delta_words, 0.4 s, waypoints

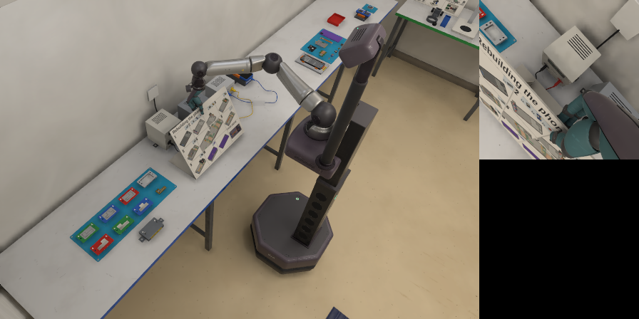R -88 1365 1334, 50 80 -33, -76 58 27, 0, tips 16 41 124, 20 54 125, 5 50 125, -12 46 121, -28 49 109. Base. Camera 1612, 6 79 61, 100 -8 0

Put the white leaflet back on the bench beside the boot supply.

R left 4 near 1 tipaway 0 open 1t496538477i499474486m500491495r500497498l500501500 B500500500
